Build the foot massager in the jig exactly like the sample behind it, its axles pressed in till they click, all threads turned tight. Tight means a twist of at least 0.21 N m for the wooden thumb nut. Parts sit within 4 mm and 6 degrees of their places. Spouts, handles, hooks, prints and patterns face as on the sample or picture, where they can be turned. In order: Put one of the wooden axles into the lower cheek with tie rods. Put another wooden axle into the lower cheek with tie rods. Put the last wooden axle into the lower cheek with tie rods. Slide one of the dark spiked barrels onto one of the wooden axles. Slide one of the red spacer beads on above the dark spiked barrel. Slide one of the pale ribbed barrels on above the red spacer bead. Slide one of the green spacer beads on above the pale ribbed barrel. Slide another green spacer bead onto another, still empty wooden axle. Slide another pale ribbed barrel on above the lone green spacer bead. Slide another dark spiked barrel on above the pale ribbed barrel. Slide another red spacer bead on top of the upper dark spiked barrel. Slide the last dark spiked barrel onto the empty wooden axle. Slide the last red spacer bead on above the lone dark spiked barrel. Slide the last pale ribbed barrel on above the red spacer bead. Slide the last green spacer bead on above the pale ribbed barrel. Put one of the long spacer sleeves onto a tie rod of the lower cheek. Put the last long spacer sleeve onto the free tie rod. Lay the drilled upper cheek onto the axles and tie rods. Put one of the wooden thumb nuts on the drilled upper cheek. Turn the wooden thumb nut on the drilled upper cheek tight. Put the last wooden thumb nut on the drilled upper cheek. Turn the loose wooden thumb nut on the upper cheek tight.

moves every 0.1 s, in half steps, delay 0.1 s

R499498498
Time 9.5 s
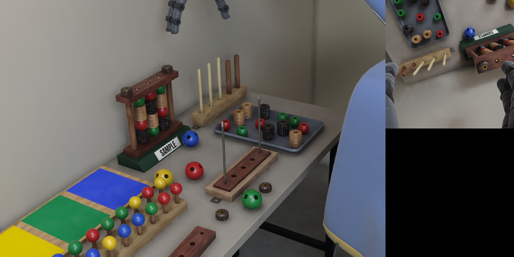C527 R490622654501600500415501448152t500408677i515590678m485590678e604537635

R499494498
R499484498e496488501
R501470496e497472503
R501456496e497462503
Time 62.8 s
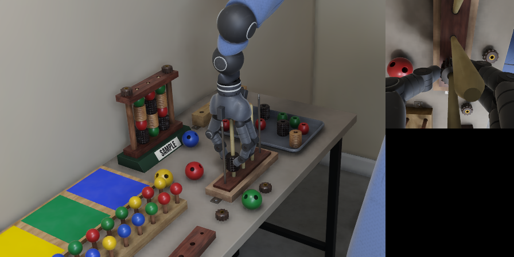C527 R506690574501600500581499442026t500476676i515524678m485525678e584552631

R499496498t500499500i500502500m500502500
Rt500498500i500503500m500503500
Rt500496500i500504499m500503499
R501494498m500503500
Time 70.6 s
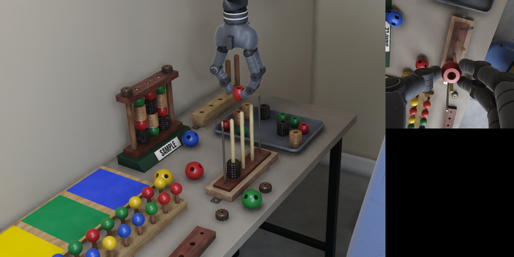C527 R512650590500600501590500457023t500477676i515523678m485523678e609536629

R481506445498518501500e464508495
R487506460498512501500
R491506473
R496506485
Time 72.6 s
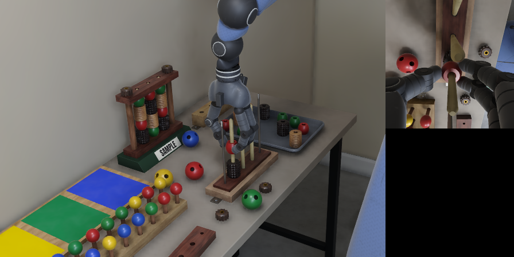C527 R506682574501600500581500441023t500477676i515523678m485523678e587553633

R499520496e495512505
R499508498
hold
hold
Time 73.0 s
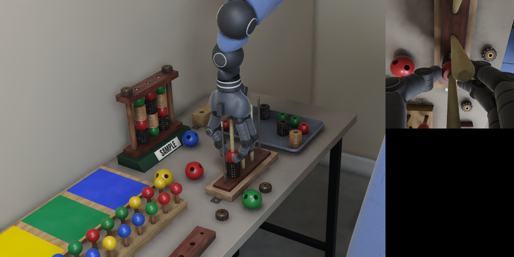C527 R506687574500600500581500441023t500477676i515523678m485523678e585556634

Rt500508497i500494498m500494498
R499496498t500503499i500497499m500497499
Rt500499500i500501500m500501500
Rt500498500i500502500m500502500
R499496498t500497500i500503500m500503500
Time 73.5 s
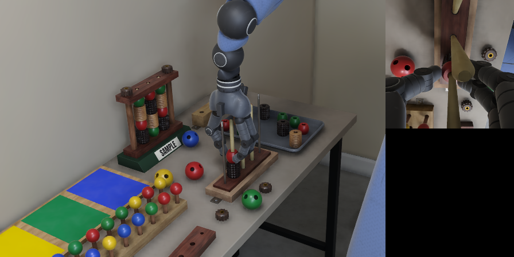C527 R506687574500600500581500441026t500476677i515524678m485524678e585556634

R499494498t500496500i500504500m500504500
R501484496t500493500i500506500m500506500
R501470496
R501448496
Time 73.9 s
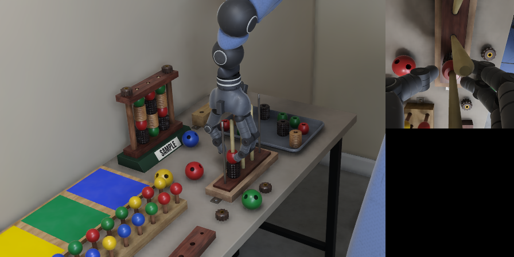C527 R506685574500600500581500441037t500470677i515529678m485529678e586555634

R501428496i500501500e528460489
R499410498e535450483
R500398500e539448482
R503400518e548454485
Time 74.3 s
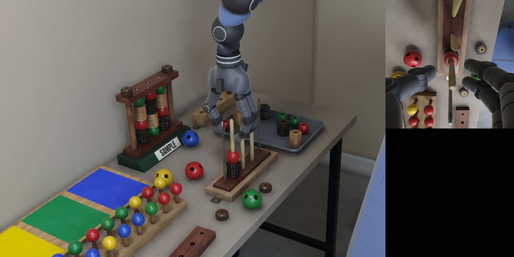C527 R506669574500600500581500441041t500468677i515531678m485531678e591546631

R506412540
R510446570
R512476592
R513492604e551510522
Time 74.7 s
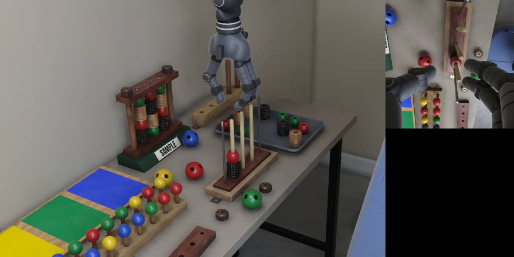C527 R508654586500600500581500441041t500468677i515531678m485531678e603539630

R512496602e546510519
R512504600e541516520
R511516598e533522522
R512534594e526530526
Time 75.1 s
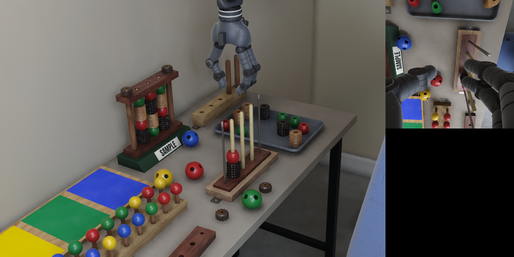C527 R510654609500600499581499441041t500468677i515531678m485531678e614542634

R511550590e518538528
R510560586e514542529
R510562584e511542528
R510562584e509544527
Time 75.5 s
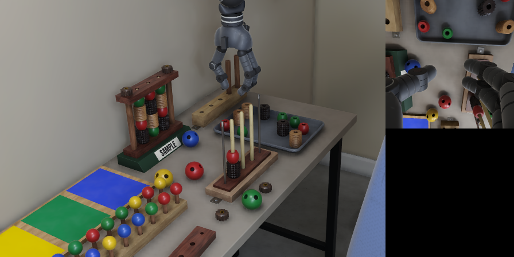C527 R513665629500600499581499441041t500468677i515531678m485531678e618549639

R509560582502500501500e509544525
R511560580e506542523
R510558576e504540522
R507554566e499538519
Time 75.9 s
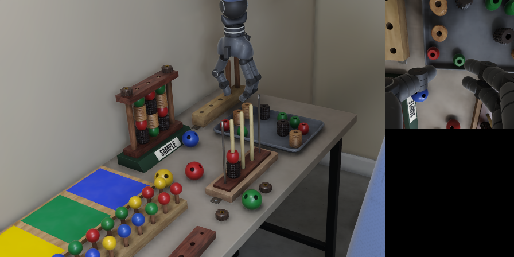C527 R515679647500600499581499441041t500468677i515531678m485531678e620557644

R506548554
R506542538
R504536524e500538516
R501528512e501544518
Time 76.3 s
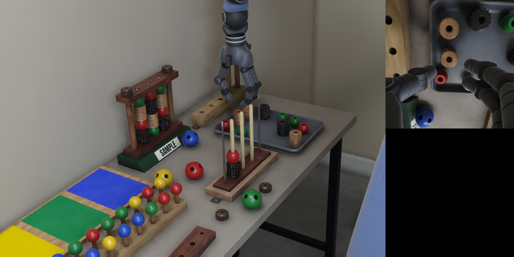C527 R516689658500600499581499441041t500468677i515531678m485531678e620564648

R501520504e502540516
R499508498e501524510
R499500496
hold
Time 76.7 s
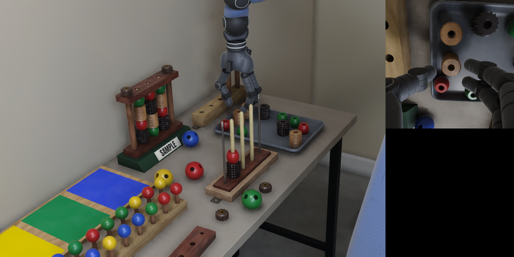C527 R517693660500600500581500441041t500468677i515531678m485531678e620570651

hold
R502508499
R504520501
R504524499
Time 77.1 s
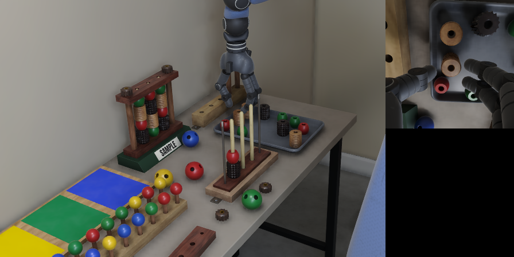C527 R517695660500600500581500441041t500468677i515531678m485531678e620571651

R501520498
R499514496
R499510498
R499504498
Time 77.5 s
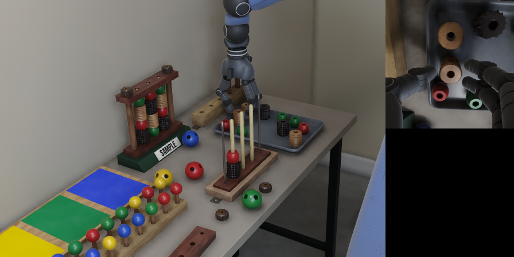C527 R517700660500600500581500441041t500468677i515531678m485531678e620574652

hold
hold
Rt500504500i500495500m500496500
Rt500505500m500495500
Rt500505500i500495500m500495500
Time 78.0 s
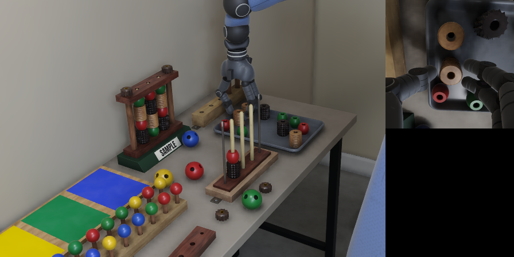C527 R517700660500600500581500441037t500470676i515529678m485529678e619574652

Rt500505500i500495500m500495500
Rt500505500i500495500m500495500
Rt500501500i500495500m500499500
Rt500502499i500498499m500498499
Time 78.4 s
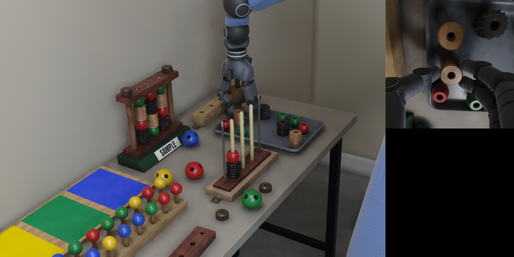C527 R517700660500600500581500441027t500474677i515524679m485525679e619574652

Rt500505498i500497498m500496498
Rt500510497i500495498m500493498
Rt500507498m500495499
R501494498
R501482498
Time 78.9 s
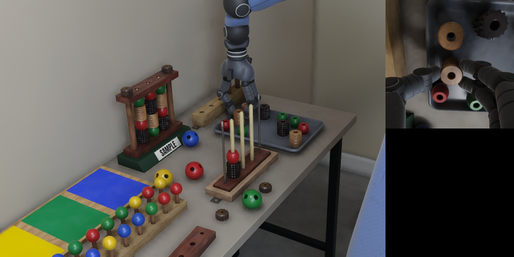C527 R517700660500600500581500441026t500476676i515523678m485524678e619574652

R501464496m500494498
R500442492
R497428482e505464486
R494418460502500499500e501454481
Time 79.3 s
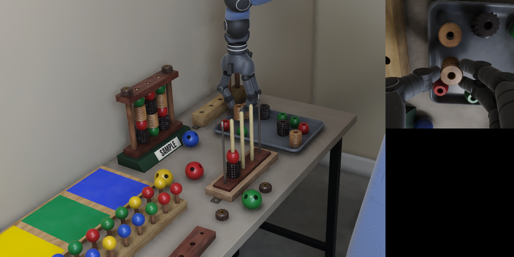C527 R517694659500600500581500441026t500476676i515523678m485524678e621571651

R492418438
R491424420t500507498
R489434412t500508497i500494498m500493498
R488436408t500509497i500493498
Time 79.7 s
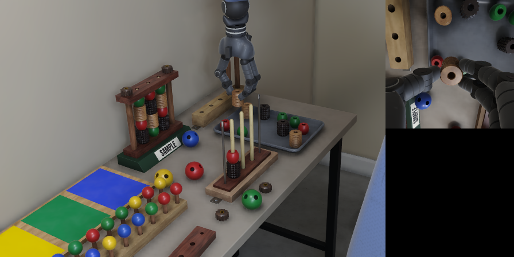C527 R516677648499600501581501441026t500476676i515523678m485524678e622561647

R488438408m500493498e484464479
R488436406e483442465
R489438404e481432458
R489442402e480446464
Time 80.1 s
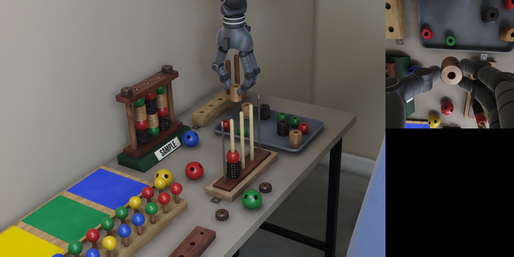C527 R513664628500600501581501441025t500476676i515523678m485524678e619551641

R486450400e476464473
R486458398e473472476
R487466396e469478477
R487472396e466482480
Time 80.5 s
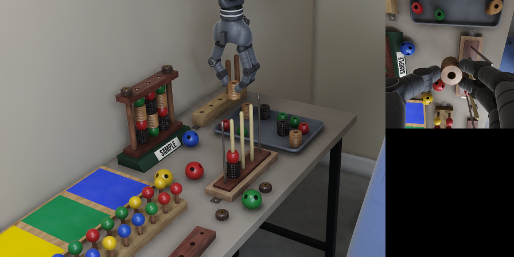C527 R510653607500600502581501441025t500476676i515523678m485524678e614540633

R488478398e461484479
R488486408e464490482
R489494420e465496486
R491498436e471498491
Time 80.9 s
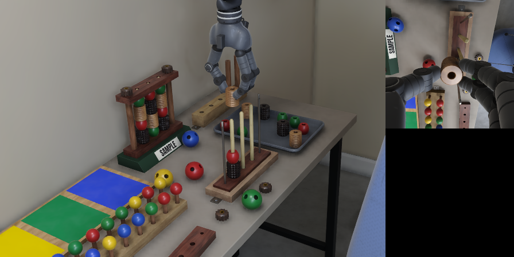C527 R508649588500600502581501441025t500476676i515523678m485524678e606536628

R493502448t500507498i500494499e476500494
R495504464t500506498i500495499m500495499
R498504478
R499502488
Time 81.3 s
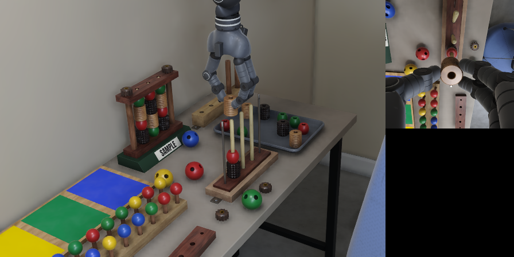C527 R506649575500600501581501441025t500476676i515523678m485524678e600535625

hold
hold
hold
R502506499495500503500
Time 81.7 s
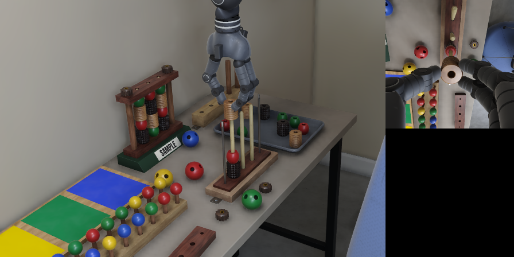C527 R506650574500600501581501441025t500476676i515523678m485524678e599535625

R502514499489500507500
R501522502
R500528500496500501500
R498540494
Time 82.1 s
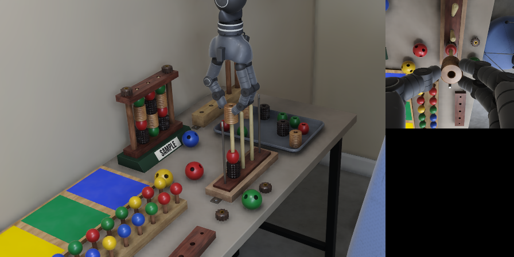C527 R506654574497600496581500441025t500476676i515523678m485524678e602540630

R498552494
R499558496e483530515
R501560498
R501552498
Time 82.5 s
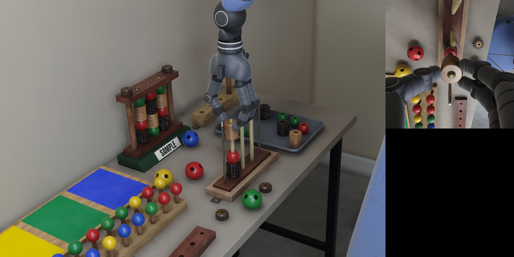C527 R506666574497600495581499441025t500476676i515523678m485524678e598545633

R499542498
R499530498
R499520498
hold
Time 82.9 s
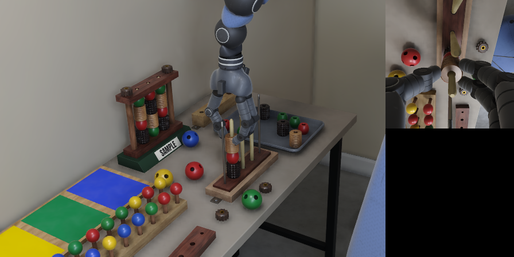C527 R506675574497600495581500441025t500476676i515523678m485524678e595551635

R501500498
Rt500507498i500494498m500493498
Rt500508498m500492498
Rt500506498i500495498m500494498
Rt500502500i500498500m500498500
R501498498t500499500i500501500m500501500
Rt500498500i500502500m500503500
R499498498t500497500i500504500m500504500
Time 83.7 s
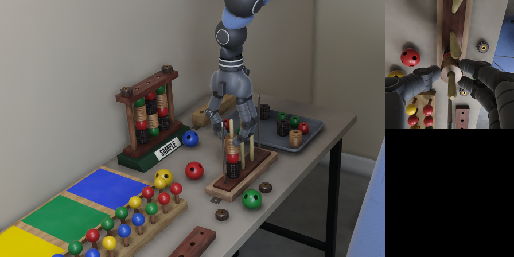C527 R506675574497600495581500441027t500475676i515523678m485525678e595552635

Rt500496500i500504500m500504500
R501492496t500497500
R501482496t500498500i500503500
R501468498t500499500e513482493
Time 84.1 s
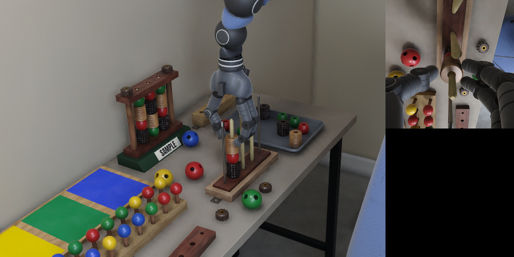C527 R506675574497600495581500441035t500471676i515527678m485529678e595552635

R499448498t500499500e520470489
R501428502t500499500
R506420521502498499500
R510424547504496499500
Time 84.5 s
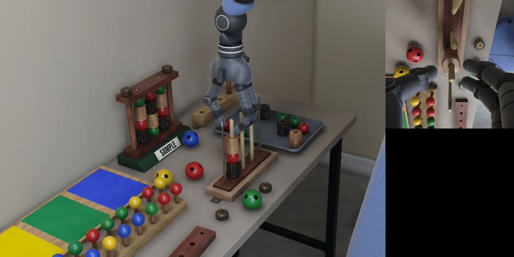C527 R506664574497600495581500441037t500470676i515529678m485530678e599545633

R514444575505492497500e551476497
R517468595505490495500e546486500
R518482601505490497500e541494506
R519488603505492497500e540500510
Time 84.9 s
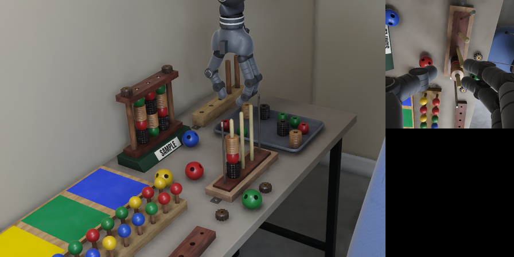C527 R509652590499600498584500446038t500469676i515529678m485530678e610540632

R518504601506492498500e535512516
R520524598504490499500e532524520
R517550587502492499500e522536527
R513570573502494499500e510544530
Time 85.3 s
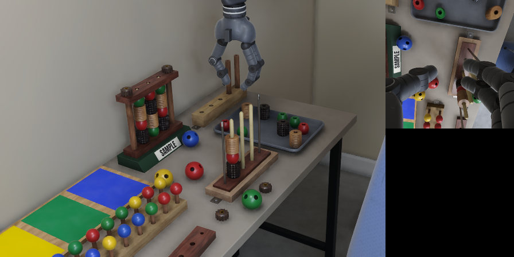C527 R513654612500600499588500452038t500469676i515529678m485530678e618542635

R511586559504492499500e502550532
R509592551504490501500e498554532
R510592547502490501500e497554530
R509586543502490501500e499552527
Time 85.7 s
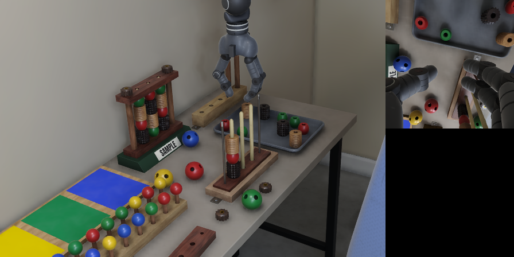C527 R516671627501600500590499457038t500469676i515529678m485530678e620552642

R508580537502490501500e496548524
R506570531500492500500
R504556522e500554525
R503544512502498501500e505562528
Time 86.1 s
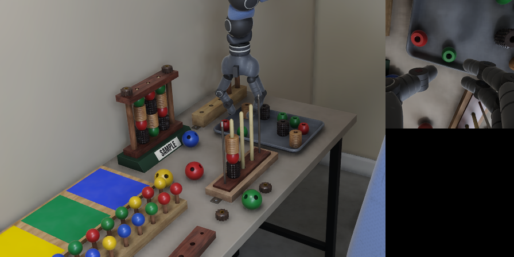C527 R518689636501600500593499464038t500469676i515529678m485530678e619561646

R503532505
R502522499
hold
R499500496
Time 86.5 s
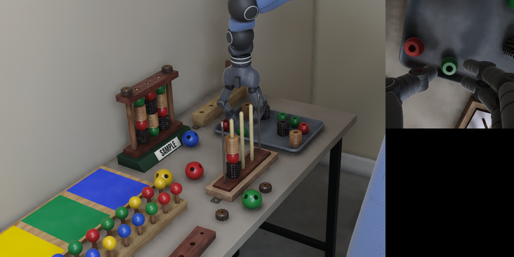C527 R518697638500600500594500465038t500469676i515529678m485530678e619570650

hold
hold
R498508499
R496518499
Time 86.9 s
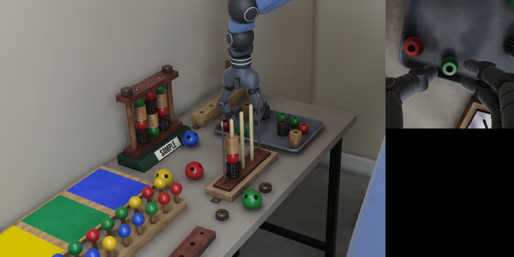C527 R518698638500600500594500465038t500469676i515529678m485530678e619570650

R498522499
R499520498
R499516498
R499510498
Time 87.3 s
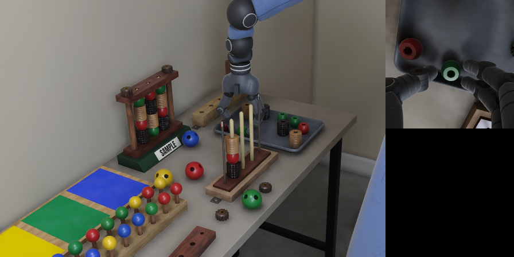C527 R518703638500600500594500465038t500469676i515529678m485530678e617573651

hold
R501498498500500500500
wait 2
Rt500504500i500496500m500495500
Rt500505500i500495500
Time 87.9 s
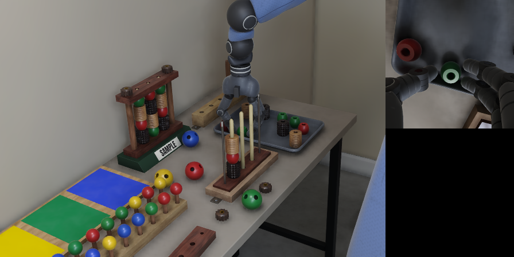C527 R518704638500600500594500465038t500469676i515529678m485530678e617574651

Ri500495500m500495500
Rt500505500i500495500m500494500
Rt500504500i500495500m500495500
Rt500499500i500495500m500499500
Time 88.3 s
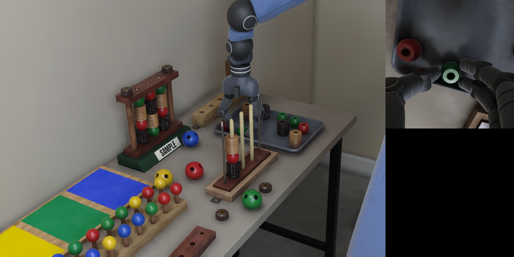C527 R518704638500600500594500465027t500475676i515524678m485524678e617574651

Rt500499500i500499500
Rt500505498i500498499m500496498
Rt500510497i500497498m500493498
Rt500507498i500497499m500495499
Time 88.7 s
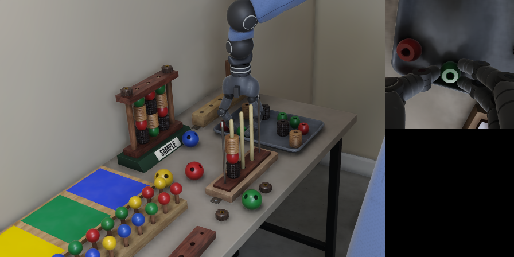C527 R518704638500600500594500465025t500474677i515521678m485523678e617574651

R499496498t500507498i500496499m500494498
R499482498m500493498
R499466496t500507498
R500442494
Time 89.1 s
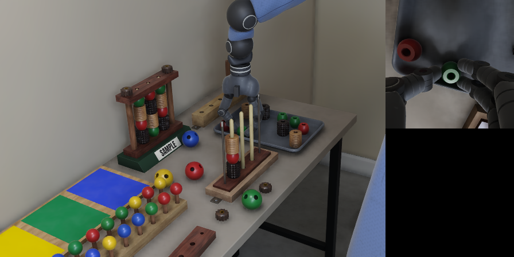C527 R518703638500600500594500465023t500476676i515521678m485522678e617574651

R499424488e511462487
R496408476500504500500i500496499e508452481
R494402462499508498500e505452480
R493402450499510498500t500508498i500495499m500492498e501454479
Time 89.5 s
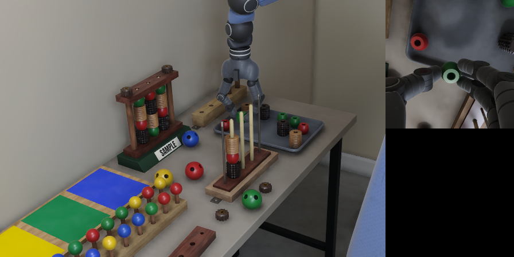C527 R517688636500600500593501464023t500476676i515521678m485522678e620565648

R489402443499510498500t500509497i500494498m500491497e494454477
R488406439499510498500e491454475
R489408435500510500500t500509497e492448471
R487416427500510500500e488428456
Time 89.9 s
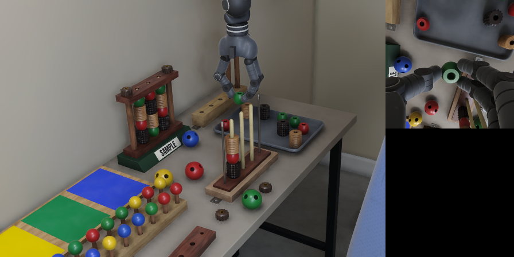C527 R515668625500600500590500457022t500477676i515520678m485522678e620554643

R486426417498508499500e481432453
R483448405498508499500e472458466
R481470397498508499500
R481490395499508498500
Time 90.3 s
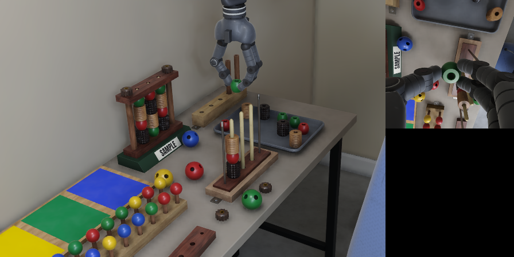C527 R512652607500600500587500450022t500477676i515520678m485522678e616540634

R482500399500508500500
R484502407498508501500e457496486
R487500419498508501500e463496487
R491502434498508501500e468500490
